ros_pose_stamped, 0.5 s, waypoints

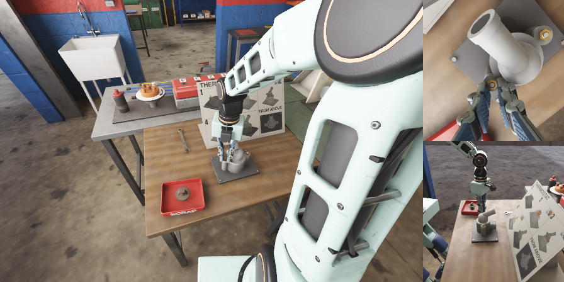R 417 73 957, 0 0 -100, -24 -97 0, 13. Base. Camera 1 134 1459, 71 -1 -71, -2 -100 0
pose: {position: {x: 0.4170, y: 0.0731, z: 0.9574}, orientation: {x: -0.992, y: 0.122, z: -0.001, w: 0.001}}
gripper: {position: 0.0131}
base: {forward: 0.0000, left: 0.0000, turn_left: 0.000}

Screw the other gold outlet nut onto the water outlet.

pose: {position: {x: 0.4190, y: 0.0752, z: 0.9574}, orientation: {x: -0.944, y: 0.330, z: -0.001, w: -0.001}}
gripper: {position: 0.0005}
